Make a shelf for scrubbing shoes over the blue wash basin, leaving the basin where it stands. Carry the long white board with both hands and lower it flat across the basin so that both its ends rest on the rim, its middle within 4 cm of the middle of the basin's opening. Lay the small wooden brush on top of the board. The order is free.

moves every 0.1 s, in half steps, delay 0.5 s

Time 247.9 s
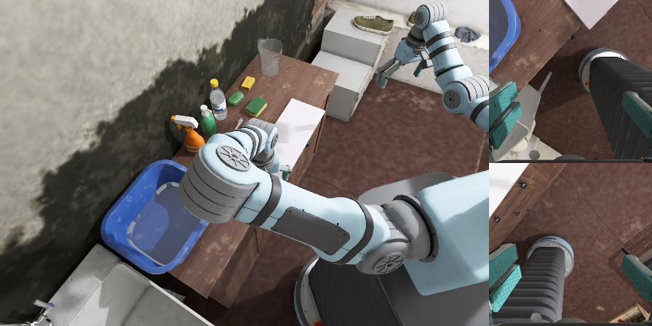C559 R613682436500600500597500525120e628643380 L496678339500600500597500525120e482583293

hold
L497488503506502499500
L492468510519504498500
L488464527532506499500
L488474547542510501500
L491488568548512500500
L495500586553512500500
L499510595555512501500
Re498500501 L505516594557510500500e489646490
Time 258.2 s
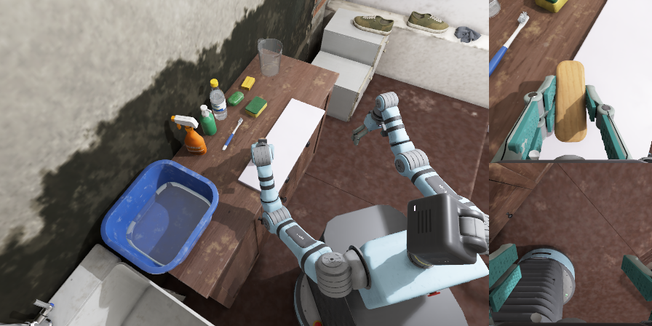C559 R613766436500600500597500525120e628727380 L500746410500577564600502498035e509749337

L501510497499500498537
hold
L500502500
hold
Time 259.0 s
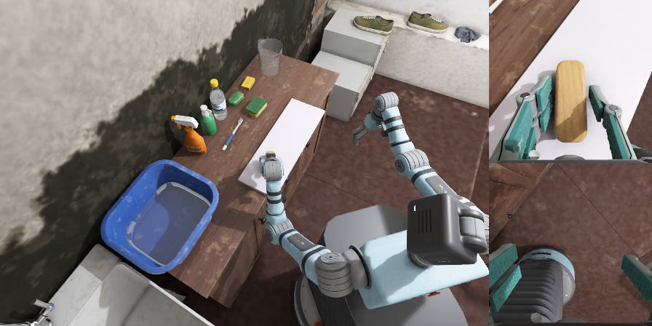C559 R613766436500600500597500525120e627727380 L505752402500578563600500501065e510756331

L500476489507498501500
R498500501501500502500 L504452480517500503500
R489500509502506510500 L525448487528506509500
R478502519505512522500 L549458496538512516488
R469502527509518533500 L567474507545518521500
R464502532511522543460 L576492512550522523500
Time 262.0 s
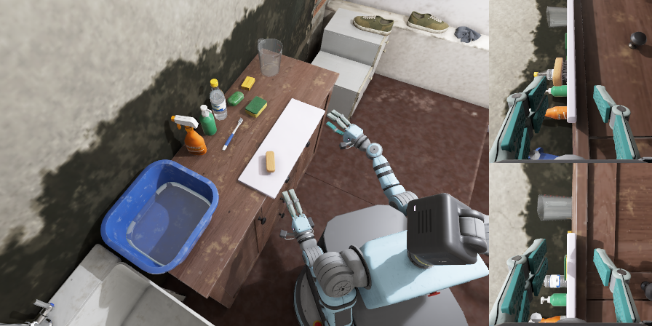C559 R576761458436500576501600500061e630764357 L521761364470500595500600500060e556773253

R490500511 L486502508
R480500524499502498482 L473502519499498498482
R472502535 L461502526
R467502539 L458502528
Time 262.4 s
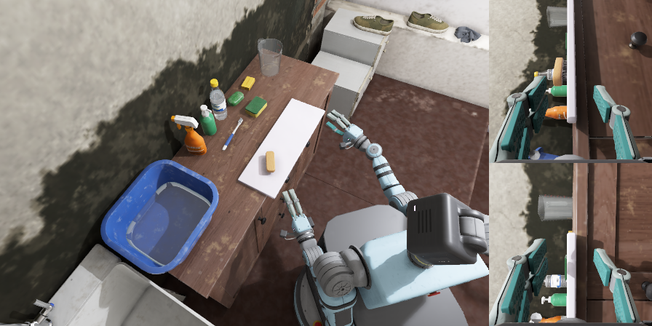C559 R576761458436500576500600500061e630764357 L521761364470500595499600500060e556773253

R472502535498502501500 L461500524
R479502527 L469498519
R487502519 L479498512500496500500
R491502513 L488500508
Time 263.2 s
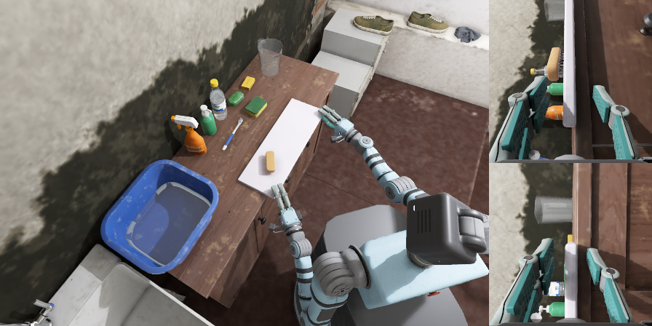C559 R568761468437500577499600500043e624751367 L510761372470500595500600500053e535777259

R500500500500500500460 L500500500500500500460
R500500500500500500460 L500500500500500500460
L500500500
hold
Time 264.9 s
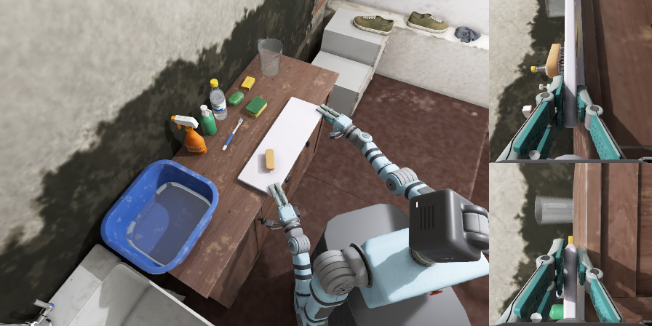C559 R566756470437502577501600499015e623741370 L508755373468501595501600499015e534771261

R503454497e499464498 L501456497e500460500
R503456497e501462497 L501458497e501458497
R503454497e499462498 L501456497e502458499
R501454497e499462498 L501456497e502460499
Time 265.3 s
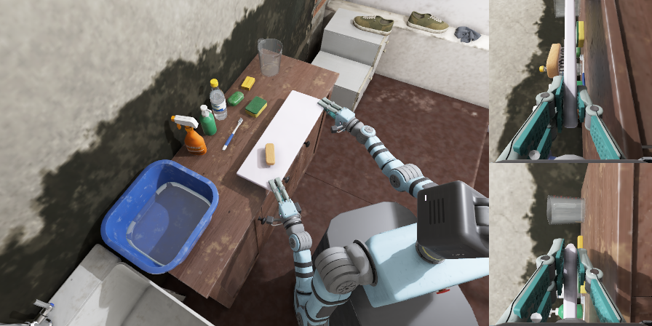C559 R566745470436502577501600499015e623733370 L509745373468501595501600499015e533762261

R501454497e499462498 L501456497e502460499
R501454497e499464498 L501456497e502460499
R503456497e499462498 L501458497e502460499
R503456497e499462498 L501458497e501458497
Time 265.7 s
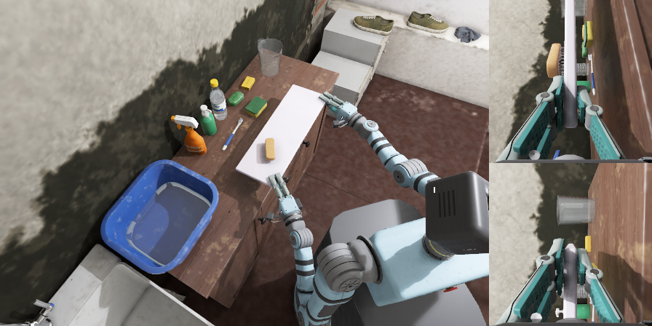C559 R567736470437501577501600499015e623724369 L508736373468501595501600500015e533753261

R503454497e499462498 L501456497e500458500
R501452497e499460498 L501454497e502458499
R501456497e499460498 L503458497e502458499
R501456497e499462498 L503458497e502460499
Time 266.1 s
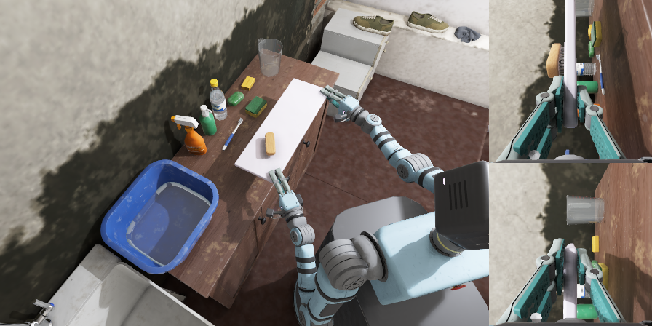C559 R566727470437501577501600499015e623715370 L508727373468501595501600500015e533745261

R503454497e499464498 L501456497e497460499
R503458497e499464498 L501460497e497460499
R501456497e499462498 L501458497e499460498
R501454497e499462498 L501456497e500460500
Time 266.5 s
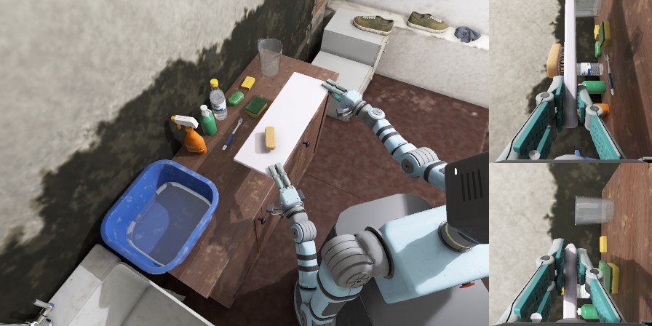C559 R566719470437501577501600499015e623708369 L508719373468501595501600500014e533738261

R503460497e500460500 L501462497e501460497
R503470497e499456503 L501470497e505458496
R501482497e499470503 L503482497e505472496
R501490497499500503500e498490501 L501492497500500504500
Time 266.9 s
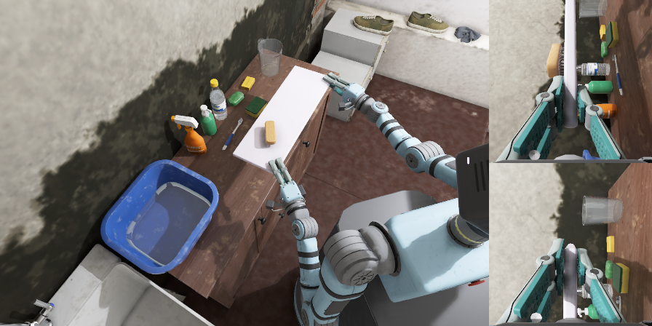C559 R566711470437501577501600499015e623700369 L509710373468501595501600500015e533729261

hold
hold
hold
hold
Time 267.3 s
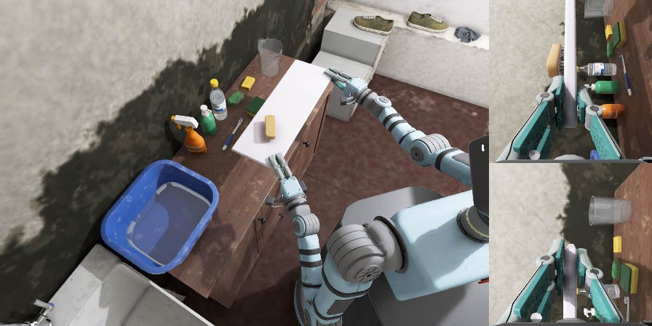C559 R567703470437501577501600500015e623689370 L509703373468501595501600500015e534719260

R494496483500494504500 L491498484500496504500
R487500466500488504500 L476502471500492504500
R479502448502480504500 L459508457498486505500
R471506432499472503500 L445512446497480503500
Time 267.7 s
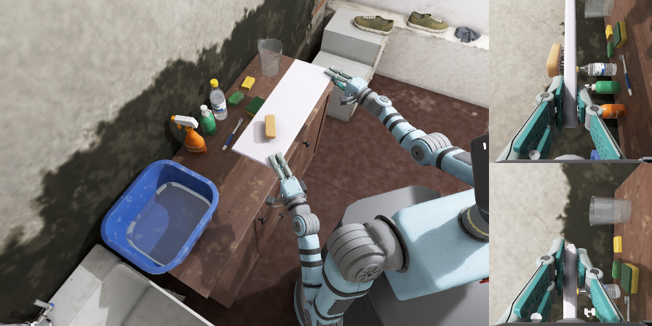C559 R567703470437501577501600499015e623689370 L508703373468500595501600500015e534719260

R465508419499466503500 L436512437498476505500
R462510412500462504500 L431514430499472507500
R461512408500460504500 L428514429499470507500
R460512406500460504500 L426514428498470505500
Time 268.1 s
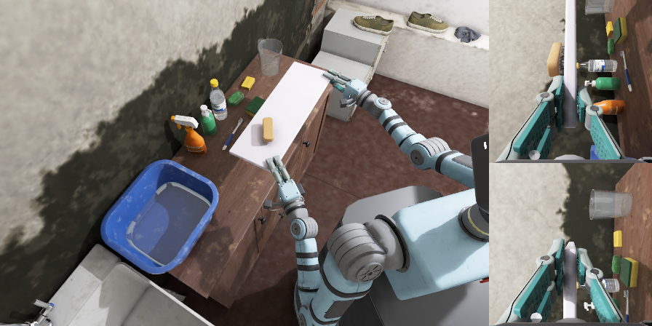C559 R563705464431501573501600500015e623694366 L504704368465500594501600500014e526715254

R459514409500460504500 L427514430498472505500
R458516407502458504500 L427516430501472506500
R457516405501458502500 L426518428501470506500
R456518408501460502500 L428518429500470504500
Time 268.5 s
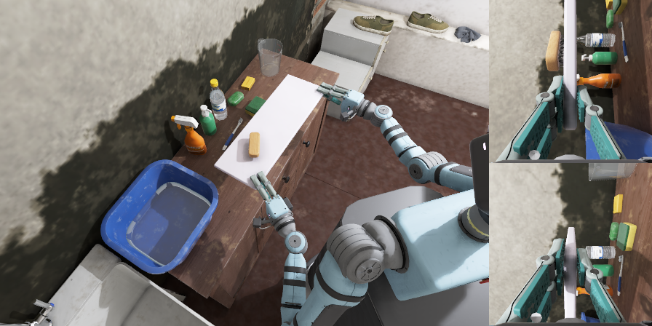C559 R555708446416501554501600500014e624702359 L490708353452501588502600500015e511702243

R457520410502460504500 L429520431500470504500
R459522409501460502500 L430520433500470504500
R462522416501464502500 L436522437499474503500
R466522425501468502500 L444522444499476503500
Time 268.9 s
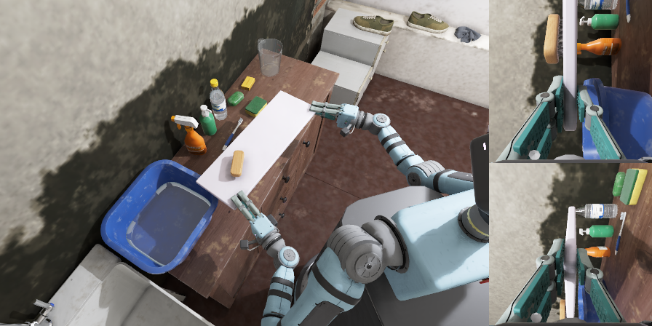C559 R545712427405501530501600499015e622705354 L474712339439500579501600500015e499687239

R473520440503472501500 L453520455499480503500
R481518454503478501500 L467518467500484504500
R490516469503486501500 L479516477499488503500
R496512482503490501500 L489512485499490503500
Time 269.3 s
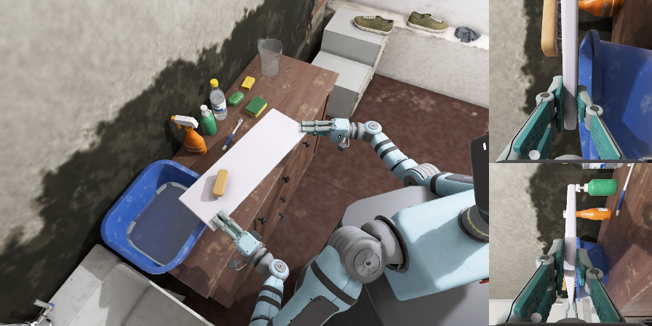C559 R536717409400500505500600499015e618704353 L459718325427500568500600500015e493680239

R500504491
hold
R504498498
hold
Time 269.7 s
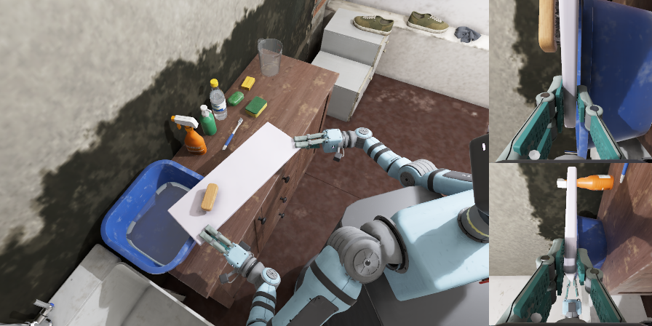C559 R530723399400500491500600498015e615701355 L451723317421500561500600500015e494680239

R504498498501498497530
hold
hold
hold
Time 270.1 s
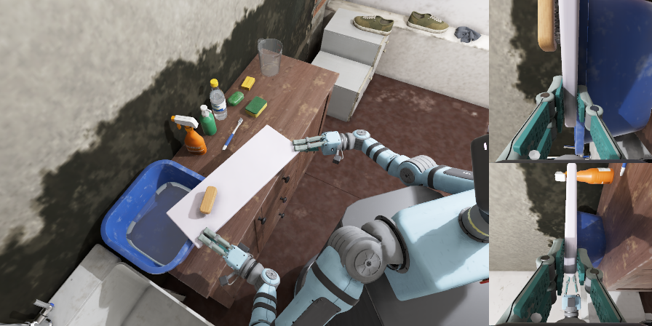C559 R530723398401499489499600499015e614699357 L451723317419500559500600500015e496682239

hold
hold
R502500499 L499500498
R512500501 L496500491503494497500
R523500503 L494500481503486497500
